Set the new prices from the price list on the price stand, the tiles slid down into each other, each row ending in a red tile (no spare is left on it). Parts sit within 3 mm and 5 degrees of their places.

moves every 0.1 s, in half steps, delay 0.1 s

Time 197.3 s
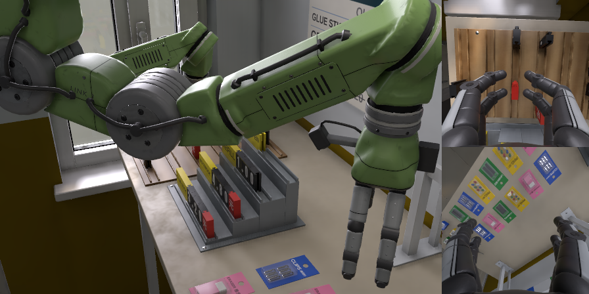C528 R545595368500600500538500592126t518426647i518574647m482574647r482426647e476560387 L477630521490596527593500536029t519522646i518477647m482478647r482522646e411577481

L497528501t500496499i500506498m500506498r500495499
L497530501t500487496i500520493m500519493r500481494
L497524501t500499500i500502500m500502500r500498500
L497512501t500503501i500495502m500495502r500504502
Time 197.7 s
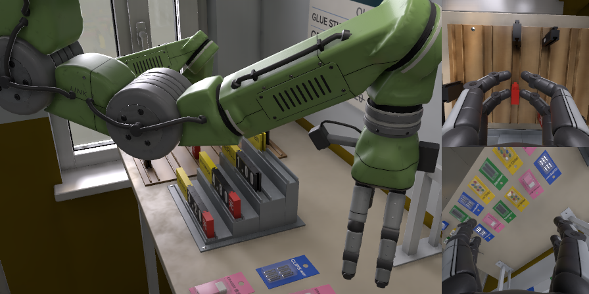C528 R545594368500600500538500592126t518426647i518574647m482574647r482426647e476560387 L477635521489596527593500536008t519513644i518489643m482487644r482514644e411579481

Lt500506502m500492503r500507503
Lm500496501
Lr500501500
Lm500509500r500490499
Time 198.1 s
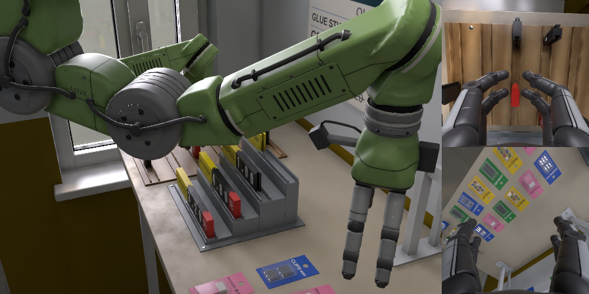C528 R545595368500600500538500592126t518426647i518574647m482574647r482426647e476560387 L477636521489596527593500536022t519519646i518481646m482480646r482520647e410579481

Lm500516495r500483494
Lm500516494r500483493
Lm500516492r500484492
Lm500516492r500484492
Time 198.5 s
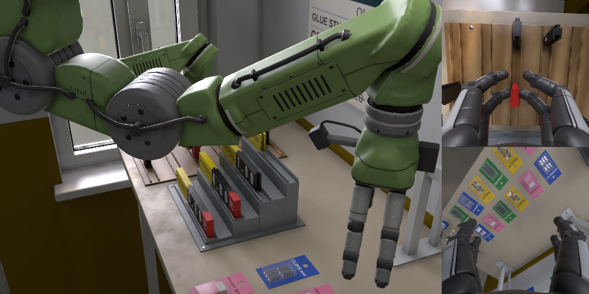C528 R545595368500600500538500592126t518426647i518574647m482574647r482426647e476560387 L477636521489596527593500536023t519519646i518481646m482487645r482512645e410579481

hold
Lm500516493
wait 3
L498494499
L498486499
L501466496
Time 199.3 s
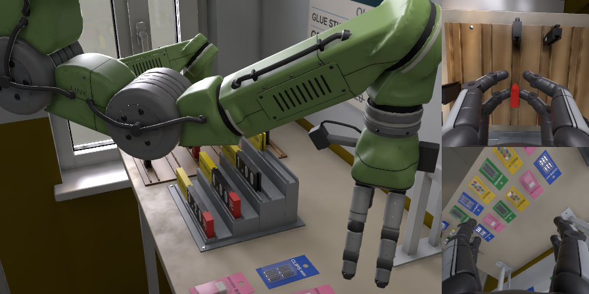C528 R545595368500600500538500592126t518426647i518574647m482574647r482426647e476560387 L477635521489596527593500536023t519519646i518480646m482487645r482512645e410579481

L505448484
L516440461
L528440435
L536446420
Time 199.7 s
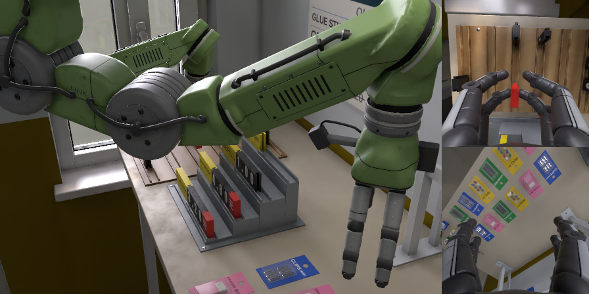C528 R545594368500600500538500592126t518426647i518574647m482574647r482426647e476560387 L480624515490596527593500536023t519519646i518480646m482487645r482512645e413575480

L539450415
L540454414
L538456413
L539458411
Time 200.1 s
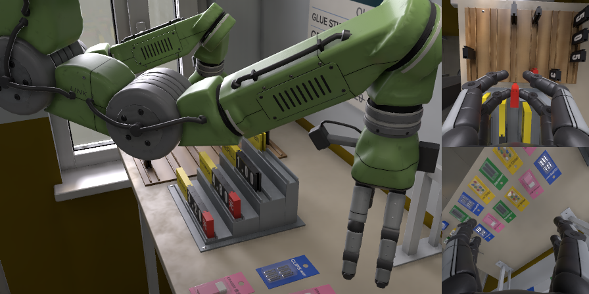C528 R545595368500600500538500592126t518426647i518574647m482574647r482426647e476560387 L489614496490596528593500536023t519519646i518480646m482487645r482512645e421569476

L542462410
L543470409
L543476409
L545482410500502500500
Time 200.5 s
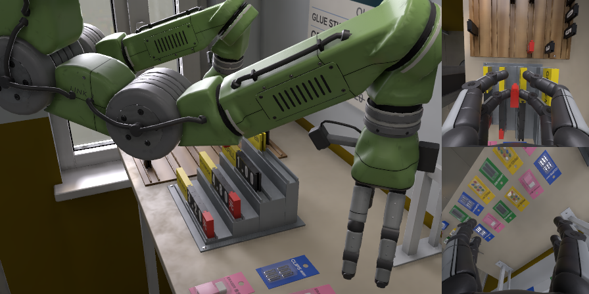C528 R545595368500600500538500592126t518426647i518574647m482574647r482426647e476560387 L499607476489595528593500536023t519519646i518480646m482487645r482512645e432562470

L546490408
L548496409
L544500414
L533504431
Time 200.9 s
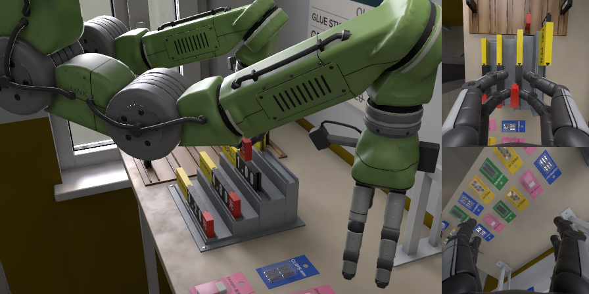C528 R545595368500600500538500592126t518426647i518574647m482574647r482426647e476560387 L509605456489595529594501535023t519519646i518480646m482487645r482512645e445557460

L524508453
L511508476
L503504492
L497502501
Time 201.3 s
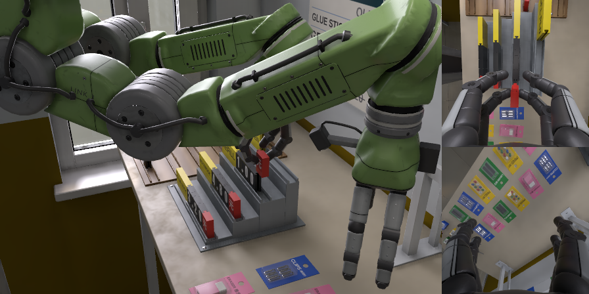C528 R545595368500600500538500592126t518426647i518574647m482574647r482426647e476560387 L514606447489595528594501535023t519519646i518480646m482487645r482512645e449557456

hold
hold
hold
hold
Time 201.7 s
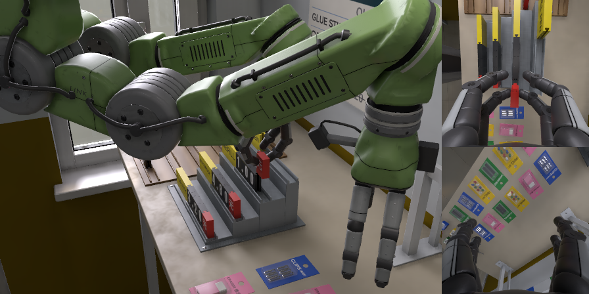C528 R545594368500600500538500592126t518426647i518574647m482574647r482426647e476560387 L514607447489595528594500535023t519519646i518480646m482487645r482512645e449558457

L496500502498500499500
L496504507
L495506508496498499500
L495506508
